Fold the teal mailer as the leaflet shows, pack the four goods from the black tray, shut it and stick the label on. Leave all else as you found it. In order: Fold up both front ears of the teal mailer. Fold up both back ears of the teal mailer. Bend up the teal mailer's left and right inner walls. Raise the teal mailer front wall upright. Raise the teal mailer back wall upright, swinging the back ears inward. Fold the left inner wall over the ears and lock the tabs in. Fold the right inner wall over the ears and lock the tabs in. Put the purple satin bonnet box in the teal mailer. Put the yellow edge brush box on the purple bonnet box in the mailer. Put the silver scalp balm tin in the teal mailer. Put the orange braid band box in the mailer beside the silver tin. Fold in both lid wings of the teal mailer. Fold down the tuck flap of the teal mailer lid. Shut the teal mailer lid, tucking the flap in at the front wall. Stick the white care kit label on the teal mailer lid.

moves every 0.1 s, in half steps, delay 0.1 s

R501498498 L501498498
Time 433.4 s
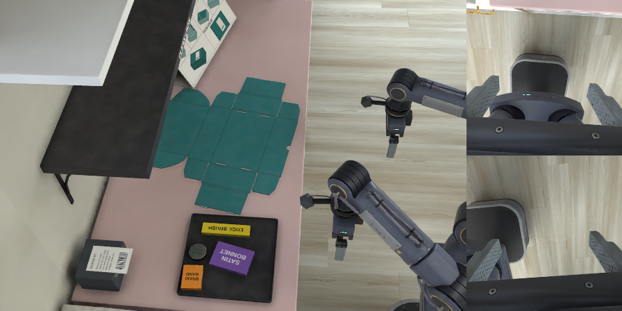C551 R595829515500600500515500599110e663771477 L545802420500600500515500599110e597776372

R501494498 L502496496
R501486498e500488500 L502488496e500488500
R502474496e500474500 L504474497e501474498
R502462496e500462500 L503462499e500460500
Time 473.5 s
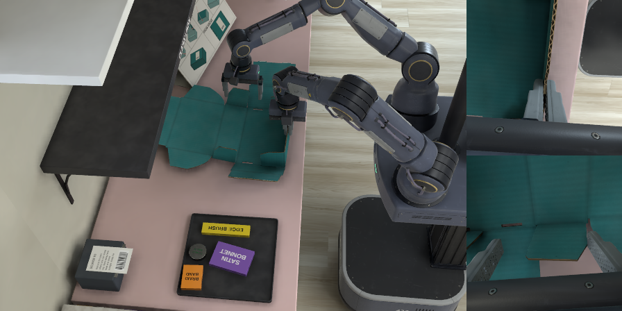C551 R485841582499600500402499517105e558764604 L520842539501600500599499484003e555744481

R530486491 L501514498
R532486490
R531490492
R523496494
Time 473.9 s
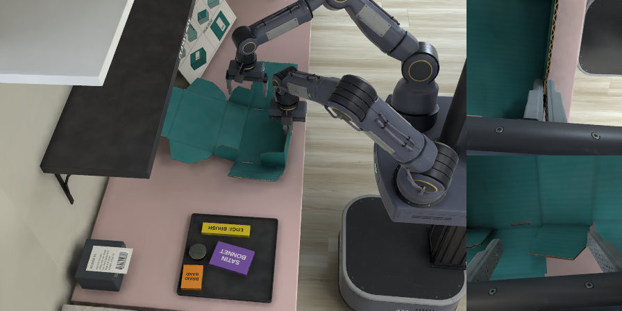C551 R489838581498600500402498517106e562759605 L520842539502600500599498483003e555744481

hold
hold
hold
R526500493
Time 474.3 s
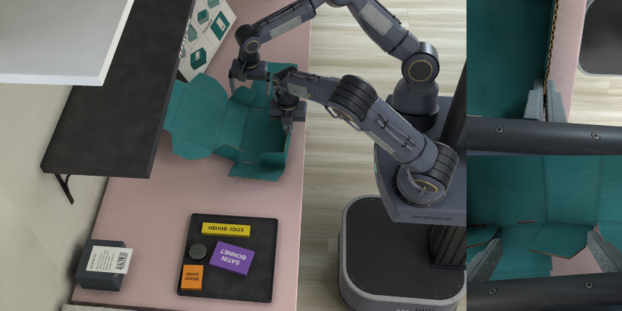C551 R491837580498600500402498517106e563758606 L520842539502600500599498483003e555744481

R540496489498500495483
R542496488498502495500
R539500491498502495473
R536504492
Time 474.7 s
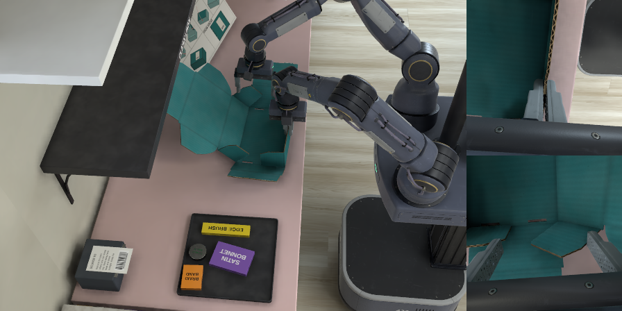C551 R496835579497600500402497518103e567754607 L520842539502600500599498483003e555744481

R537512490
R537518490499502493500
R540522489
R539524491
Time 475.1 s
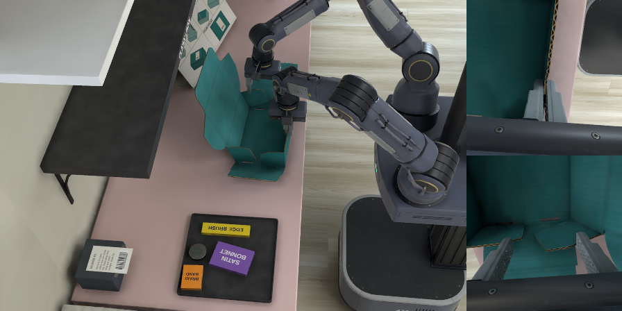C551 R502834578497600500402497519079e571751608 L520842539502600500599498483003e555744481

R533526493497502492484
R523526494 L500510500
R517526498 L500506500
R514526498 L500504500
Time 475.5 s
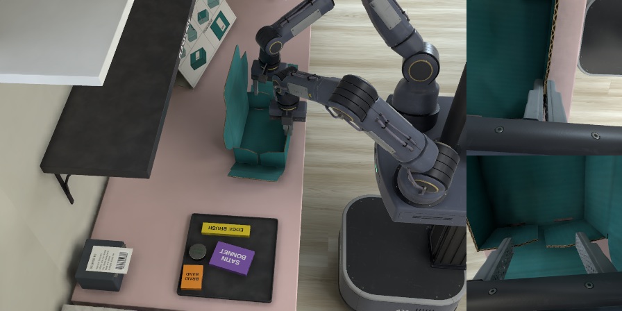C551 R506836576497600500402497520077e573749608 L520842539502600500599498483003e555744481

R513524498
hold
hold
hold
hold
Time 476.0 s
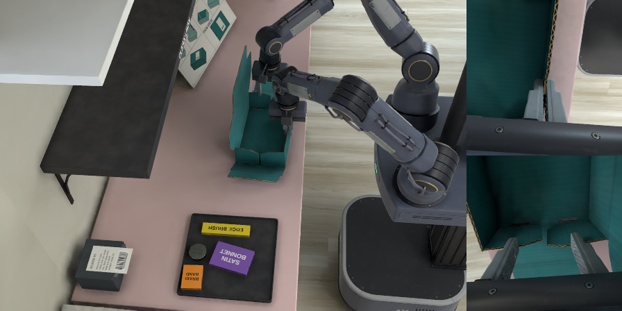C551 R508836576500600500402500520065e573749608 L520842539502600500599498483003e555744481

L500504500499496502515
hold
hold
hold
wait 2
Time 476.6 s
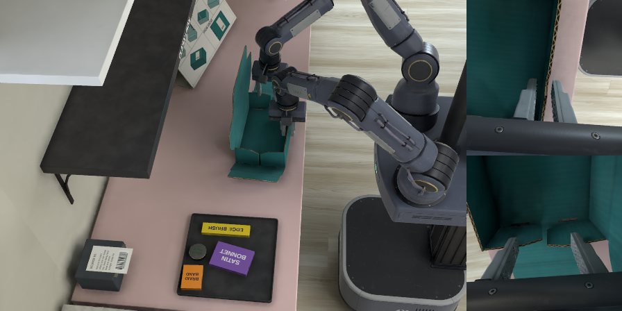C551 R508836576500600500402500520065e573749608 L520843539502600500599498485018e555745482

L503486499
L501462498
L500432496503496499500
L497412489504490497500
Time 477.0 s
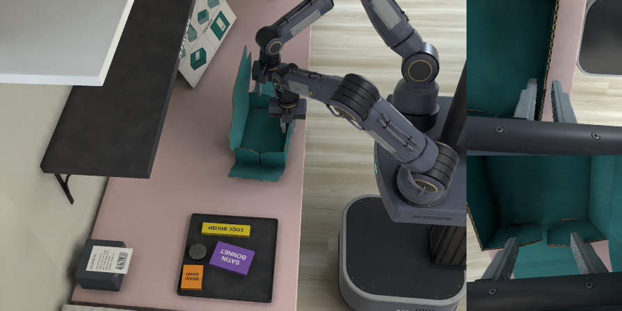C551 R508836576500600500402500520065e573749608 L520838539501600500599498485018e556743481

L488412467506478492500
L478432439511464488500
L468456415513454484516
L464476405514452482500
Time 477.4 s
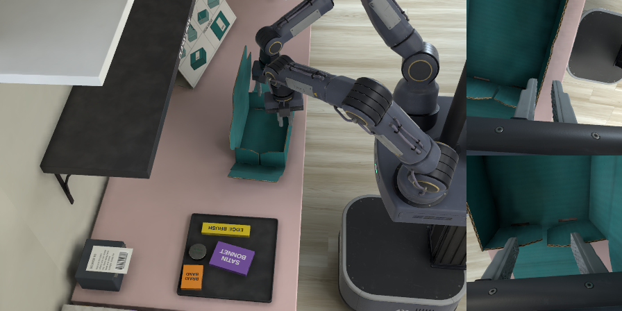C551 R508836576500600500402500520065e573749608 L517822530507600507600493504018e561738472

L462484399516450483500
L463486397515450485500
L462486399513450484500
L462488401514450482500
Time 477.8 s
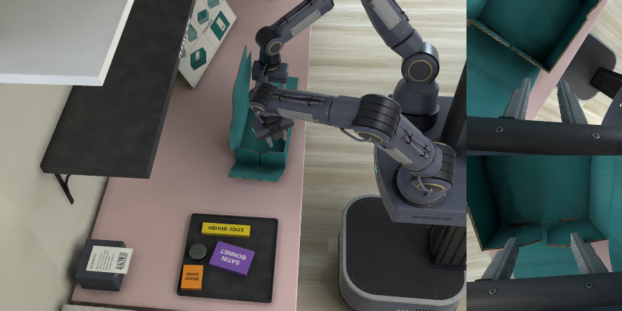C551 R508836576500600500402500520065e573749608 L510818509513597521591479537034e565738459

L462488399516450483500
L464488400515452485500
L462490404513452484500
L455498404513450484500
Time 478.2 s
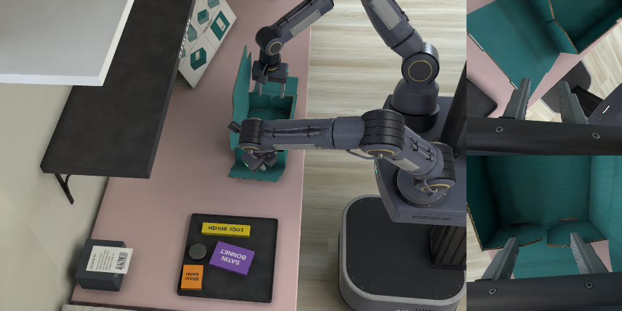C551 R508836576500600500402500520065e573749608 L502816488514592536569464563034e566739449

L447520425515452485500
L439548452515452485500
L436570485515452485500
L441582510515452485500
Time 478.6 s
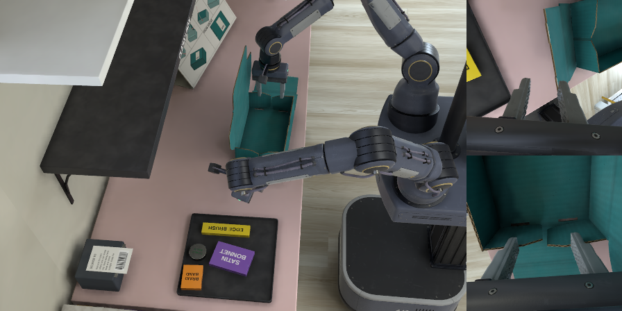C551 R508836576500600500402500520065e573749608 L490822474509586550539450578034e561746443

L458576528511460488500
L482556538505476494500
L497534537502490496500
L503512520
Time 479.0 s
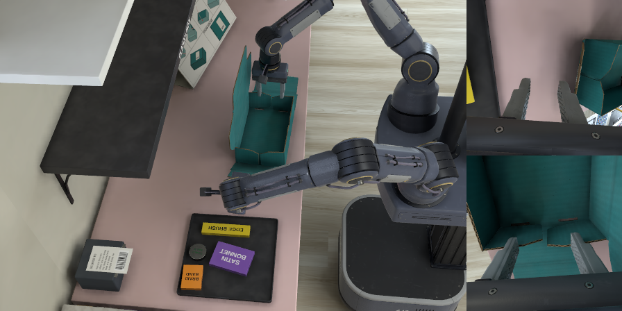C551 R508836576500600500402500520065e573749608 L483836480503582557516443580034e552755442

hold
L502498501
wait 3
L501498503
hold
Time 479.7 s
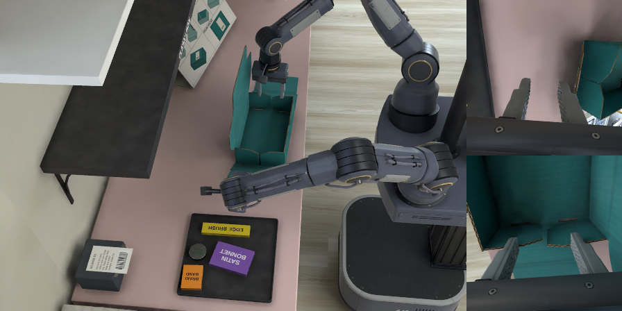C551 R508836576500600500402500520065e573749608 L483837481503582558516443581034e552755443

L501498503
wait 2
L503484515502500501500
L508468531504500500522
L512456551510500498500
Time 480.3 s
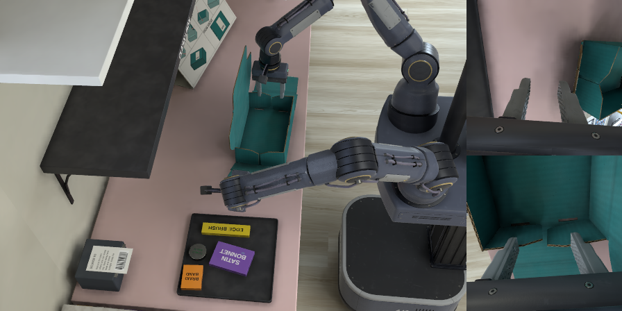C551 R508836576500600500402500520065e573749608 L483836482503582558516442580034e552754443

L515456562515500497540
L517466575520500497500
L520478583520500497540
L519492584513500496537
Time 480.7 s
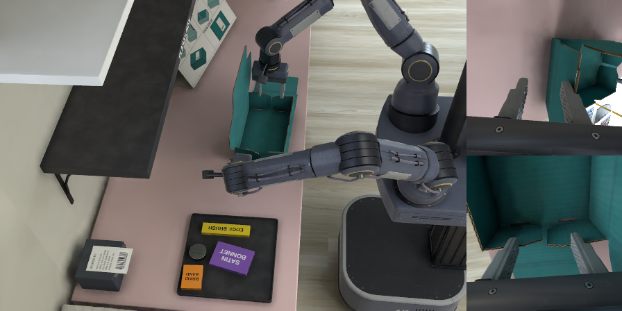C551 R508836576500600500402500520065e573749608 L485828495504575566515435574047e554752445

L519502589508500497524
L520518592
L523530593500500500493
L518528568487502502500
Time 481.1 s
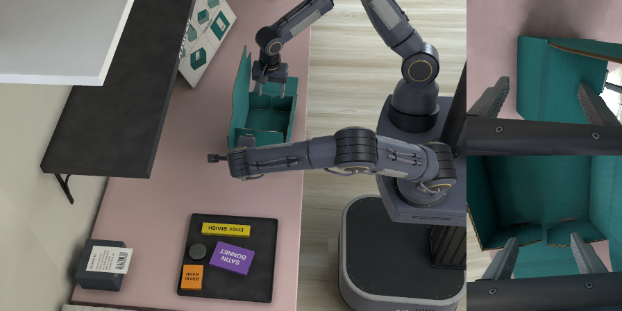C551 R508836576500600500402500520065e573749608 L489828512505571571513429570086e552751449

L513520540472502506500
L508516527461502509500
L507516522461500509493
L502516513464500508500
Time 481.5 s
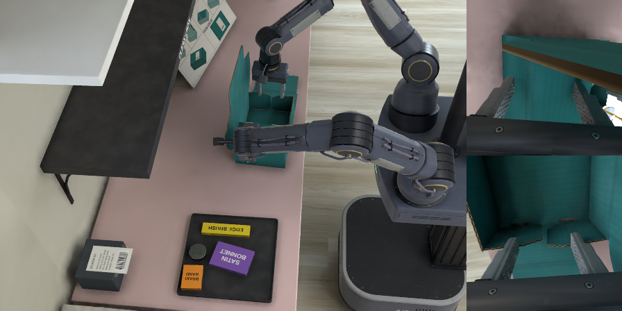C551 R508836576500600500402500520065e573749608 L491833523503581559516442580073e552748459

L502516505464500508500
L501518503465500507500
L501520503465500507492
L500528500461500509500
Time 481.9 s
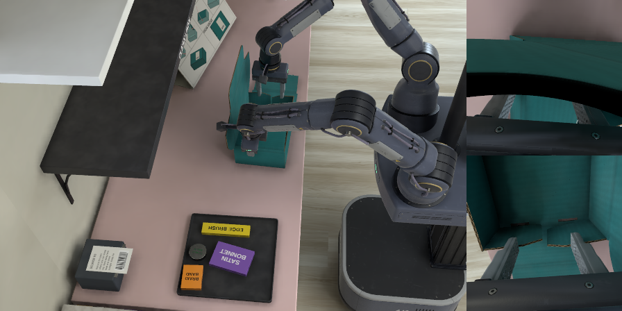C551 R508836576500600500402499520065e573749608 L492836525499593537518464591066e554745471

L500534500459500510486
L501538494465500511500
L502538496479500514488
L499534493494498520500
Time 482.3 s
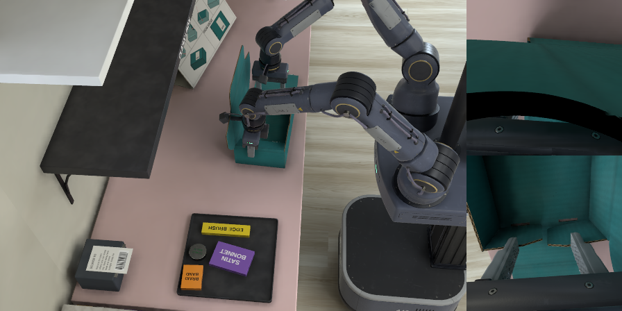C551 R508836576500600500402500520065e573749608 L491841523492599510520492598046e556744485

L500528496502500526490
L503520490494500533500
L505512491481502540490
L500506487477504540490
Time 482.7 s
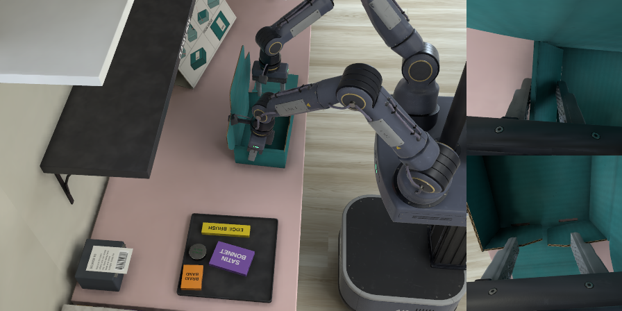C551 R508836576500600500402500520065e573749608 L491846521474597504519501598029e560741489

R504522500500500500500 L498502490480504535490
L497502489486502522490
L498502490491500509490
L499502493494498503490
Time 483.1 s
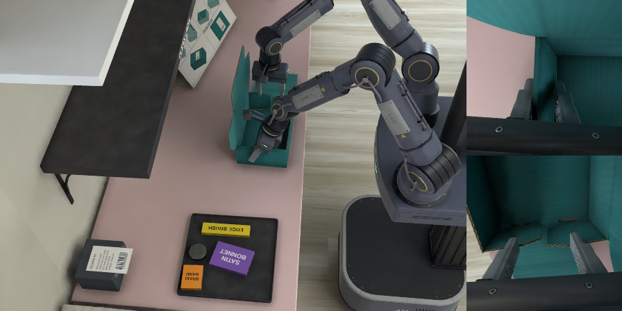C551 R508836576500600500402500519064e573749608 L490846519453588495520516597022e570739502

L499502493494498503490
hold
hold
L500504496495500502490
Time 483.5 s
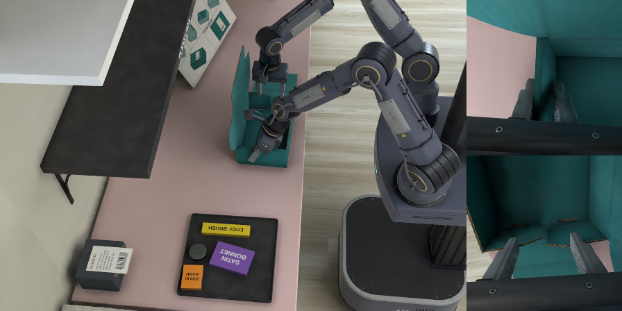C551 R508836576500600500402500519064e573749608 L490846519453588495520516597020e570739502

L500504496493500501490
R504522500 L500504496493500501491
L500504496493498501491
L502504496493498501491
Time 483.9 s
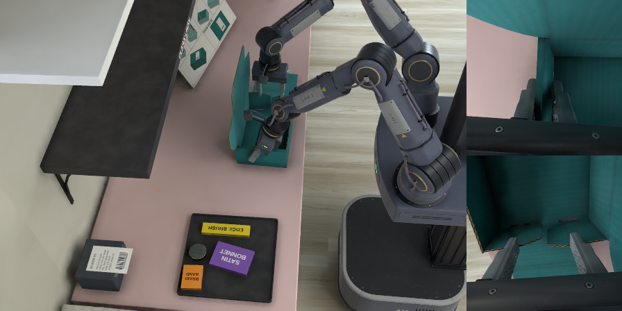C551 R508836576500600500402500519064e573749608 L490846518453588495520516597017e570739502

hold
L501504498493500501509
L500512500497500501500
L501528503507500499509
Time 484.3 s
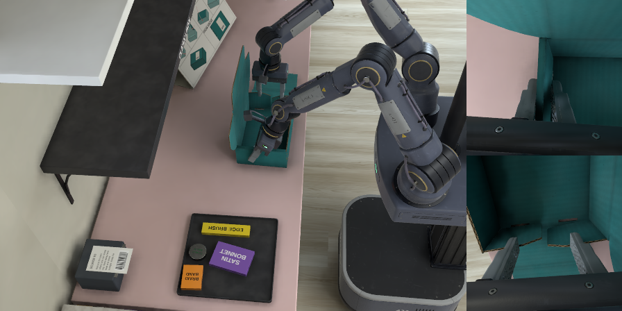C551 R508836576500600500402500519064e573749608 L490846518453588495520516597016e570739502

L501542503508500497509
L499546502503500499509
L502542501
L502548501
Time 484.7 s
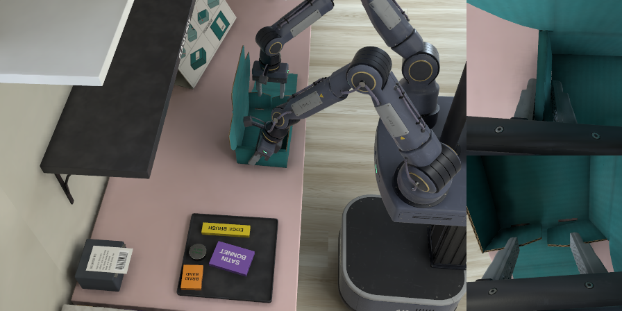C551 R508836576500600500402500519064e573749608 L490850519454589501520509598017e566740499

L500550500496500503500
L498544499497500505509
L497544501496500507509
L496542500
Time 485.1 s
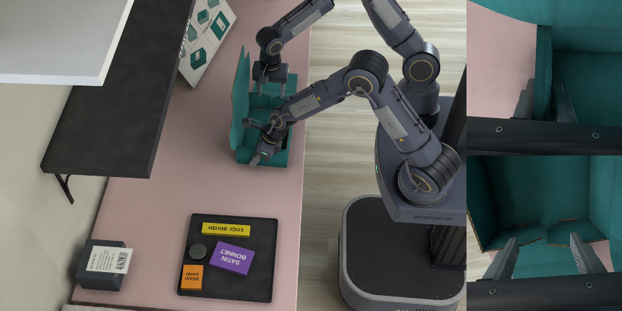C551 R508836576499600500402499519063e573749608 L491852519457590501520508598018e564741498

L496542500497498510500
R497502501500500500500 L497502501500500500500
hold
hold
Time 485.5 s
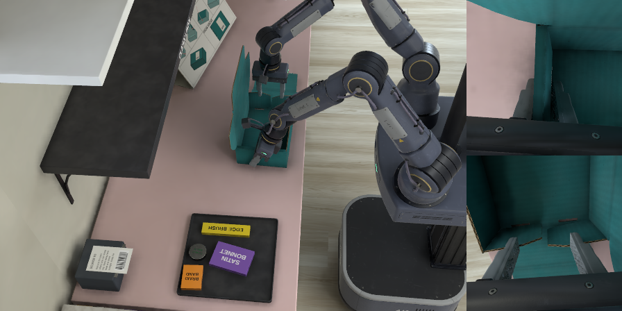C551 R508836576500600500402500519063e573749608 L491851519460592501521507598019e563741495

hold
hold
L501506498498500504510
L501506498498500504508
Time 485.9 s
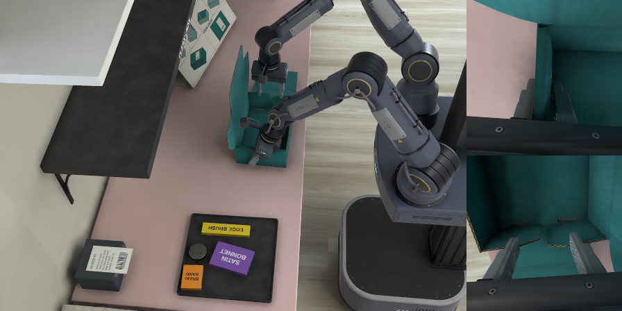C551 R507836576500600500402500520063e573749608 L490851519459591502521508597018e564741496

hold
hold
hold
hold
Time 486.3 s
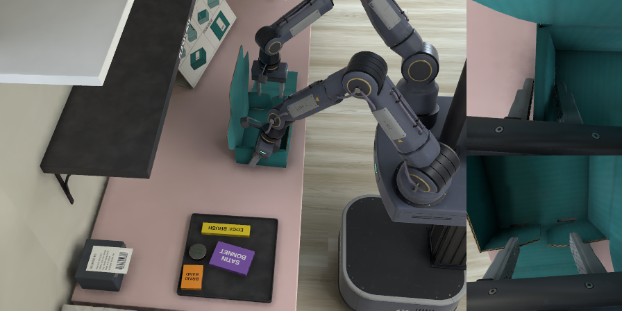C551 R507836576500600500402499520063e573749608 L490851519459591502521508597026e564740496

L503498499492498507500
L505484498483494516500
L504476497482494518474
L500480496487496511500
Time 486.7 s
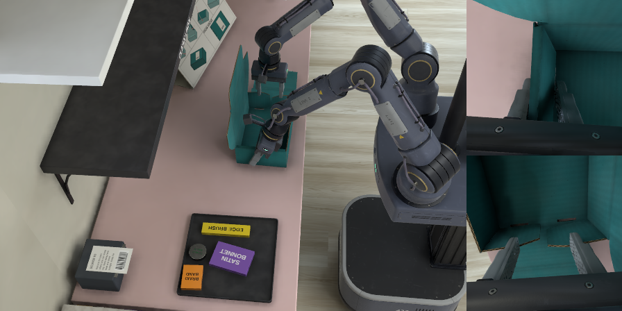C551 R507836576499600500402499520063e573749608 L491849519454589494519516597021e567740502

L497492492
hold
L497502492499500502500
L497500492509498500500
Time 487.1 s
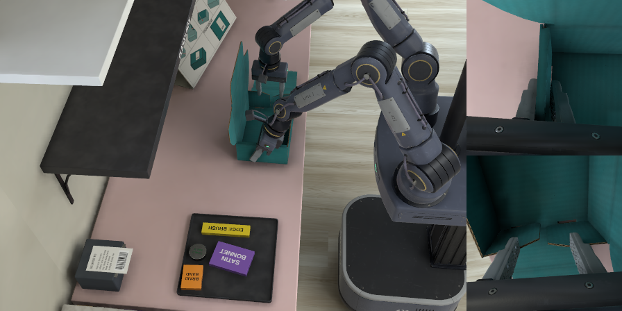C551 R507836577500600501402499520063e573749608 L491847520453588495518516597014e570739504

L497500494516498499500
L497500492519498499500
L498498495514500498500
hold
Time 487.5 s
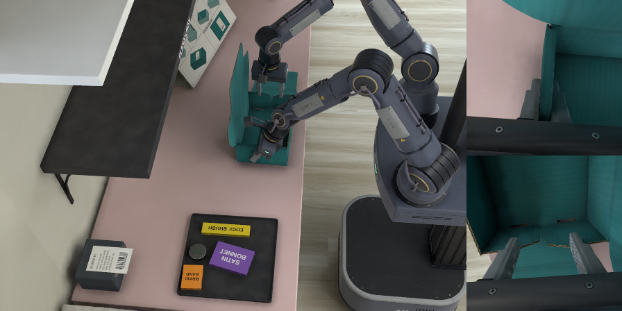C551 R507836576500600500402500520062e573749608 L491848519454589506517502599009e567738495

hold
L504494502507502499500
hold
hold
L501514498495502502507
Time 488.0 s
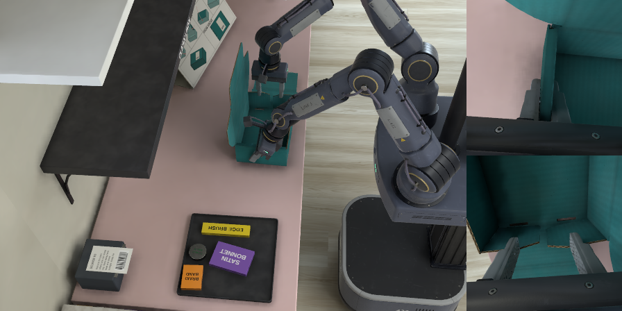C551 R507836576499600500402499520063e573748608 L490847519454589505517503599009e567738495

L501528494485502503500
L503528490482500504500
L501516489483498502507
L501512489485498503507
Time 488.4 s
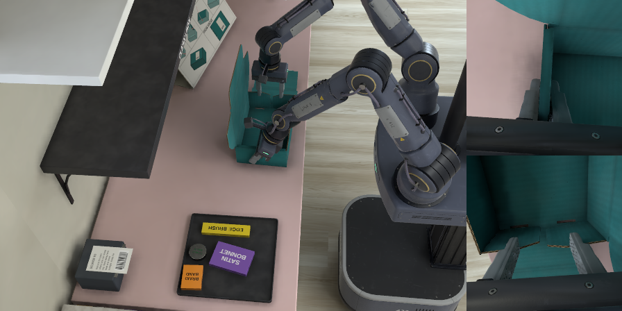C551 R507836576499600500402499520062e573749608 L490849519453588505519505598010e566739497

L500512491490498502507
L502512492493498501507
L502512492493498501507
hold
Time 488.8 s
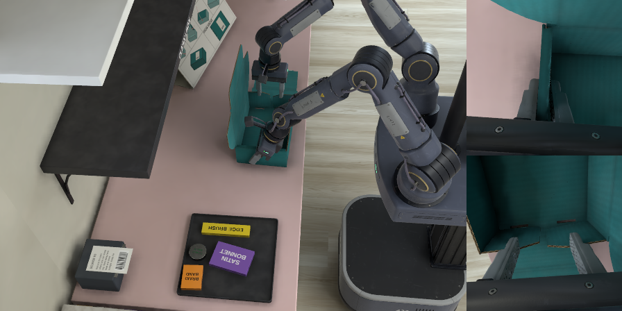C551 R507836576499600500402499520063e573749608 L490849519453588502519508598013e567739500

L502512492493498501507
hold
L502514492
L502524492496498500507
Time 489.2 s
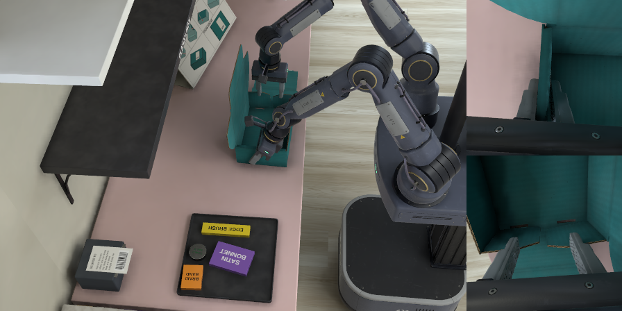C551 R507836576499600500402499520063e573749608 L490849519452588501519509598013e568740500

L502536492
L504546493496498500507
L504552493495500502507
L502550492496500503507
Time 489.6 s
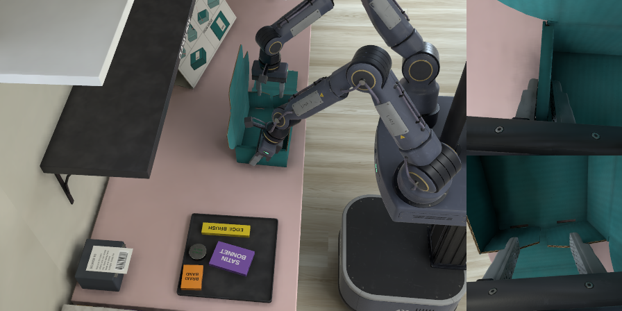C551 R507836576499600500402499520063e573749608 L491851519453589500518509598015e566740501

hold
L499546493
hold
hold
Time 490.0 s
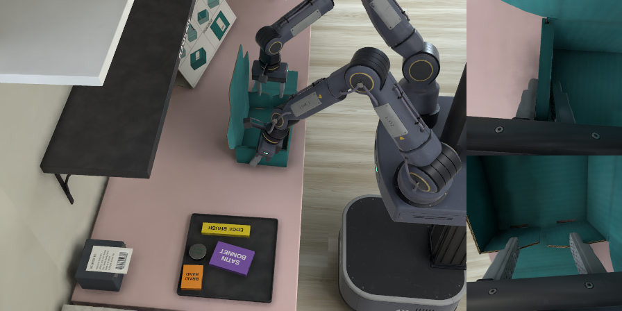C551 R507836576499600500402499520063e573749608 L491851519456590500518509598015e565741500

hold
hold
R505494503
R511484510
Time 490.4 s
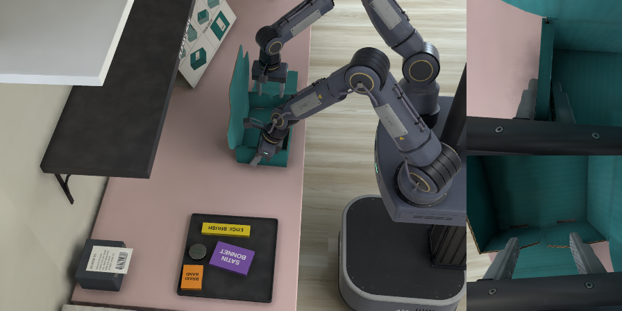C551 R507836576499600500402499520062e573749608 L491851519456590500518509598015e565741500

R514488530
R515502544500498500500
R510528532
R502544505
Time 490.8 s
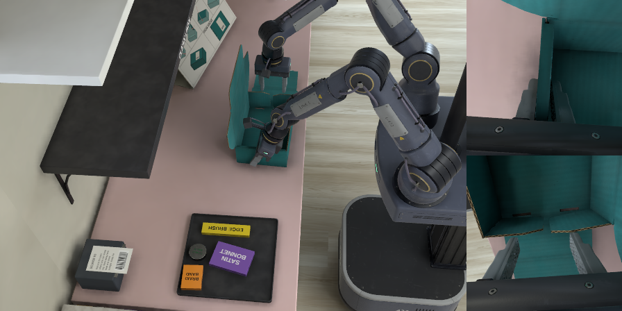C551 R510834582499600500402499519063e577747611 L491851519456590500518509598015e565741500

R495538479
R493516469
R495502475498498499500
hold
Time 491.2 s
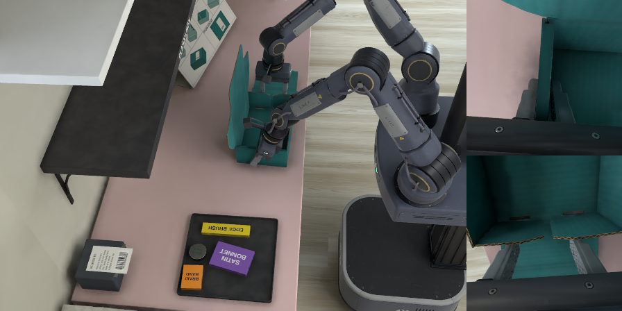C551 R510841580499600500402499519063e574749610 L491851519456590500518509598015e565741500

hold
hold
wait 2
R496500500
hold
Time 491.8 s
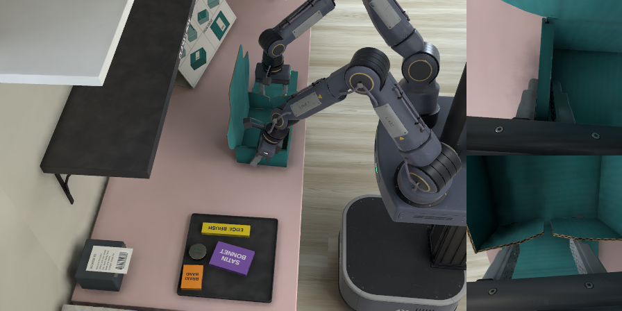C551 R510841579500600499402500518063e574750610 L491851519456590500518509598015e565741500

hold
hold
R498504486503500508500
R496506473503500515500
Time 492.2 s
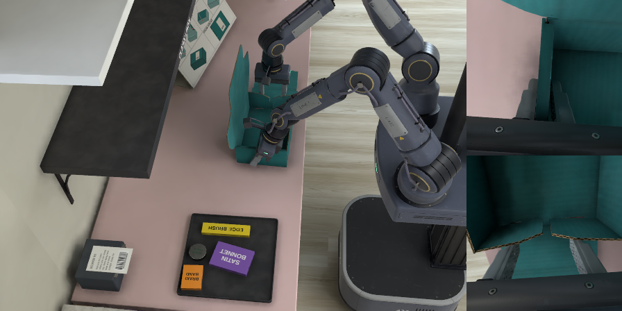C551 R510841579499600500402500518063e573750610 L491851519456590500518509598015e565741500

R489508465506500523500
R479510462507502526500
R468512465506500528500
R461520471503500529500
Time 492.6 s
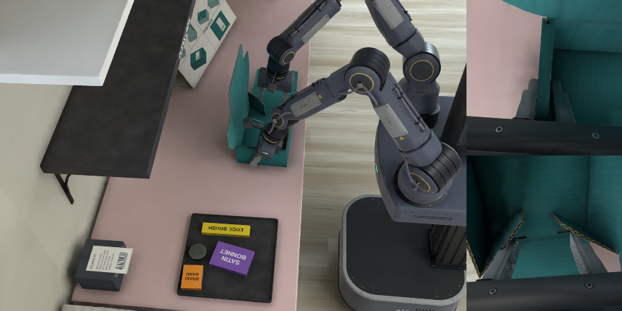C551 R508841572484599504403483518063e575746607 L491851519456590500518509598015e565741499

R457526480503502524500
R460530486502502517500
R464532490502504513500
R484518501
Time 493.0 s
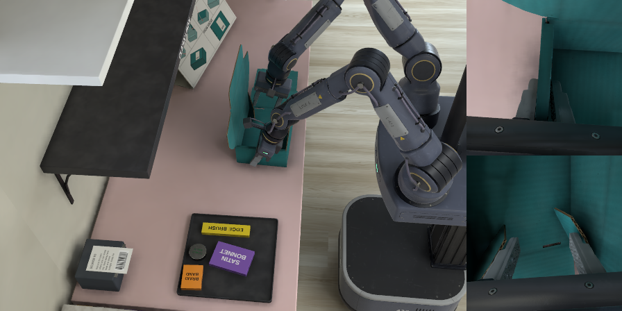C551 R501842569473596504405472516062e573746603 L491852519456590500518509598015e565741499

R512492506500502500500 L499546493497500510500
R533468510498500487500
R539450516497500480500
R533442515496500478500
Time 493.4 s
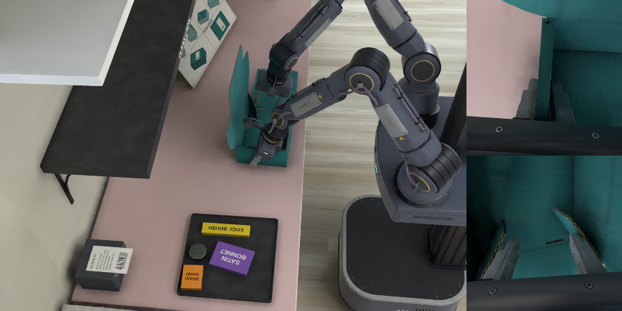C551 R505840570477597504404476518062e575745604 L491852519456590500518509598015e565741500

R521460511496500482500
hold
R500500500
hold
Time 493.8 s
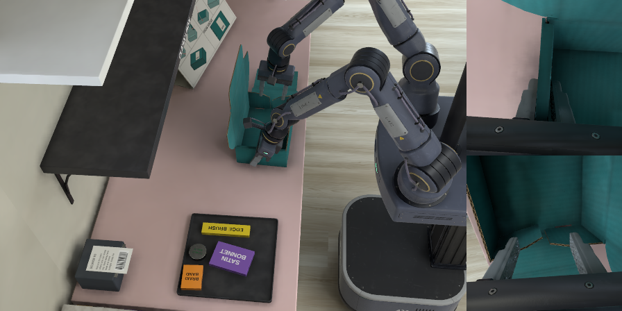C551 R509833572486599502403486518063e578743606 L491852519456590500518509598015e565741500

R498500499 L498544495497500510490
R507490504 L499532497505500507500
R519474512 L499514502516500504500
R526466520496504498500 L497506496517500507500
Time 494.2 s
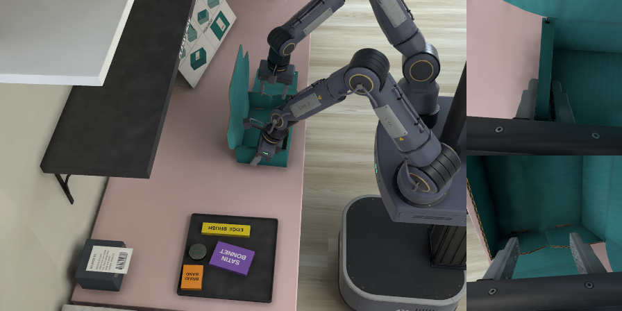C551 R509832573486599502403486518063e579743606 L491851519457590502517506598013e565741499

R529466526493512496500 L495504488507500508494
R526476536485524490500 L494504477500500509495
R521486542476536485460 L494506463498500508495
R514498546469544482460e511516540 L493506449499498506495
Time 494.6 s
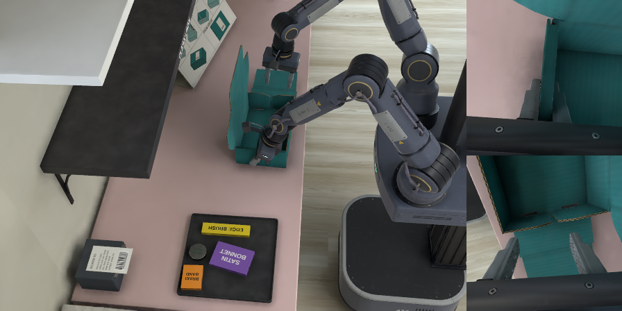C551 R514826580491600496405493530063e587740609 L491851517457590507517500599009e564740493

R511506549467546481460 L494508443499498506500
R506512548467546481500 L493508440500498504500
R505514547469546482460 L494508438500496504500
R501518546469546482460 L492508442
